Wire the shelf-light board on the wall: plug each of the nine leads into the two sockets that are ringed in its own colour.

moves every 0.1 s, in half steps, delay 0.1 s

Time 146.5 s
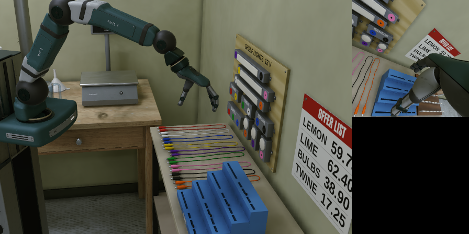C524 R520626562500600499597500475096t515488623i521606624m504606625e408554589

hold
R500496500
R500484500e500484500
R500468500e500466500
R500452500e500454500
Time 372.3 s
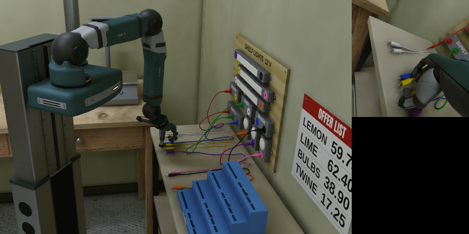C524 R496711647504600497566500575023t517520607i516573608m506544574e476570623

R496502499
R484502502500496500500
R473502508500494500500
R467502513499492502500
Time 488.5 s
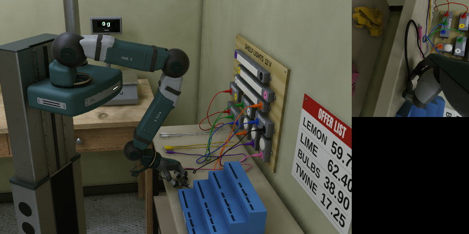C524 R511711570561564454560500580001t517535606i519557607m506545563e500594574

R496502505
hold
hold
R500500500
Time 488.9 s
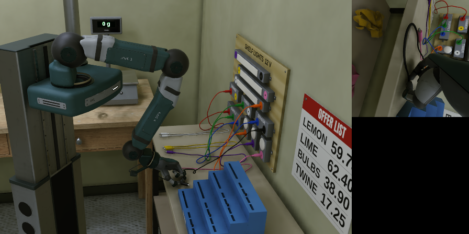C524 R510712570562564455559500581001t517535606i519557607m506545563e500594575

hold
hold
hold
Rt502506497i501494497
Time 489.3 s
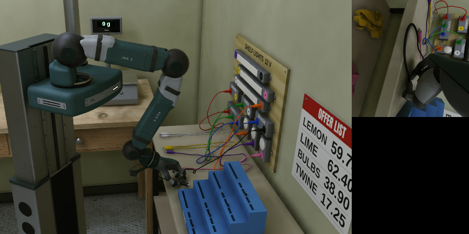C524 R510711571562564455559500581001t517535606i519557607m506545563e500594575

R500502500t500502499i500498499
Rt500499500i500501500
Rt500497500i500504500
Rt500494500i499506500
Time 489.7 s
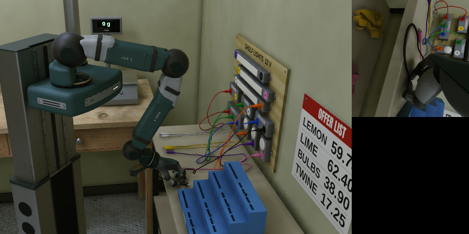C524 R510712571562564455559500581003t517534606i519558606m506545563e500594575

Rt500491501i499511501m500499505
Ri498511501m500498507
Ri498510501m500499508
Ri499507501m500500506
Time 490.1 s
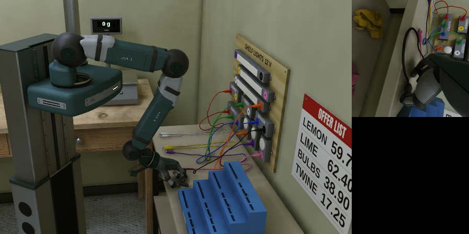C524 R510712571562564455559500581016t516526606i517570607m506543569e500594575

Rt501499500i500500501m500500505
Rt501501500i500499500
Rt501504499i501495499m499500500
Rt501506499i501494498m500500497
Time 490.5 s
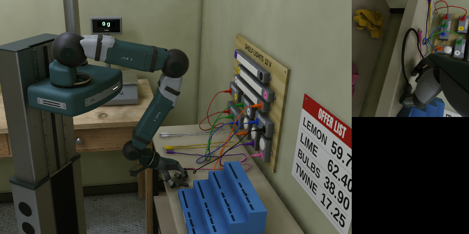C524 R510712571562564455559500581016t517526606i517571608m506543574e500594575

Rt501506498
Ri501496499m500500497
Rt500496501i500502501m500500503
hold
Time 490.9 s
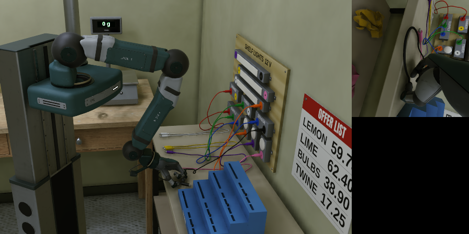C524 R510712571562564455559500581008t518531605i518565606m506543571e500594575

Ri499503502
Rt500497501
Rt500498501i499502501
Rt500498501
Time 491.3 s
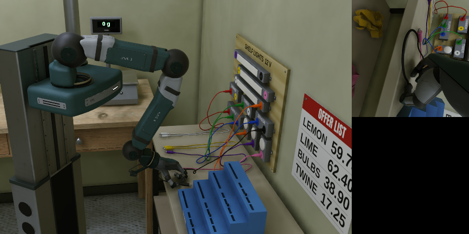C524 R510712571562564455559500581015t517526606i517568608m506543574e500594575

R501494498
R501482498
R509478495499502497500i500499500
R517482490t500501500
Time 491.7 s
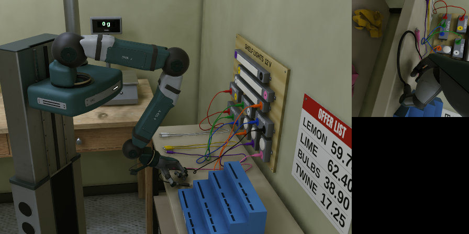C524 R511709570562564454559500581016t517525607i517569608m506543574e500592575

R520490487497502497500
R520496487498502495500
R515500491
R507500494
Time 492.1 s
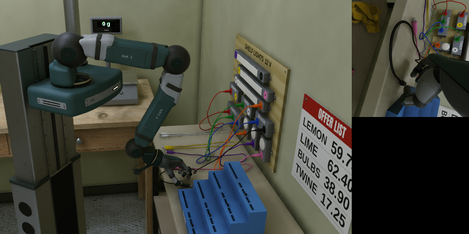C524 R515708568563562452561500579015t517526607i517568608m506543574e501591572

R501498498500500500500
hold
R500500500
hold
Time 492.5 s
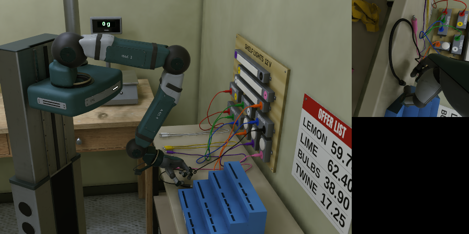C524 R515707568563562452561500579015t517526607i517568608m506543574e501590572

hold
hold
hold
hold
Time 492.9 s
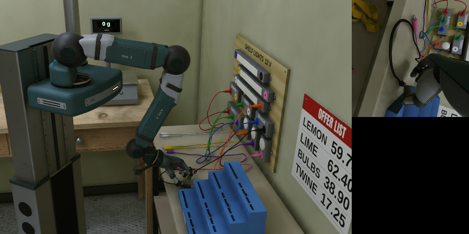C524 R515707568563562452561500579015t517526607i517568608m506543574e501590572

hold
R507502492500502500500
R514504486500504500500
R514512486500504500500
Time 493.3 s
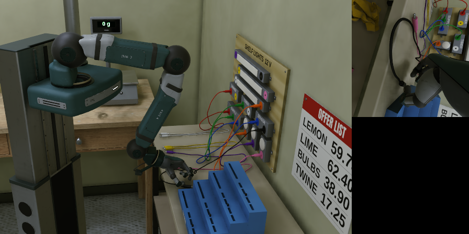C524 R516708566562561451562500578015t517526607i517568608m506543574e501590571

R507518492
R503518497
R501514498
hold
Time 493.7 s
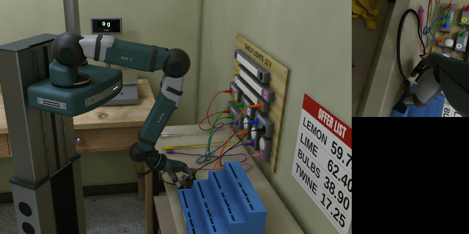C524 R517711565561561450563500578015t517526607i517568608m506543574e501593570

R500502500
hold
hold
Rt501501500i500497500
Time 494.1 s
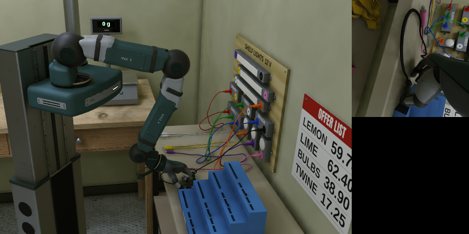C524 R517712565561561450563500578015t516526607i517568608m506543574e501593570

Rt501504500i500495500
Ri501495500
Rt501504500i501495500
Ri501495500
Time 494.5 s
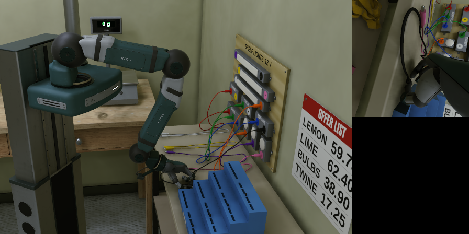C524 R517711565561561451563500578010t517529607i518564608m506543574e501593570

Rt501502500i501495500
Rt500497500i500494500
Ri500494500
Ri501494500
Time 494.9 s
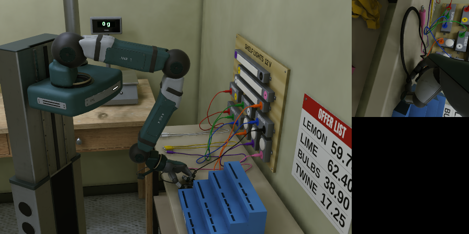C524 R518711565562561451563500578008t517529607i518559608m506543574e501593570

Ri501494500
Ri501494499
Rt500501500i500498499
Rt501506498i501495497m500500499
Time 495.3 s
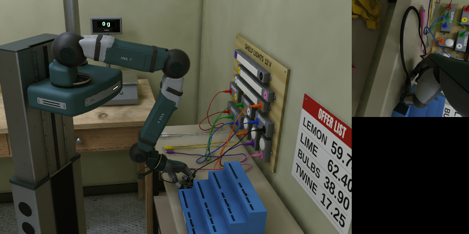C524 R518711565562561451563500578007t517527607i519554608m506543574e501593570

Rt501510497i501493495m500500497
Rt501510496i502491494
Rm500500497
Rt501508496i503488493m500500497
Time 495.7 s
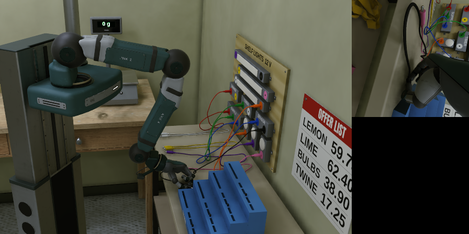C524 R517711565561561451563500578002t518533606i519555608m506544571e501593570

Ri502489494m500500497
Rm500500497
Ri503487492m500500497
Rt501514492i504481487m500500497
